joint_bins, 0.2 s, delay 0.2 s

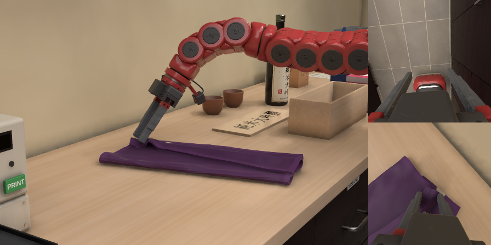R joints 25 24 27 6 34 -25 -37, 493 -765 37, 44 -35 -83, -61 -79 1, 35. L joints 10 34 -22 -2 7 -30 33, 658 -49 35, 0 0 -100, 0 -100 0, 80. Torso joints 637. Camera 1584 57 407, -82 -52 -24, -54 84 1

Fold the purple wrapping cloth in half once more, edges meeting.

127 128 129 128 128 127 128 111 128 128 128 128 129 128 128 255 128
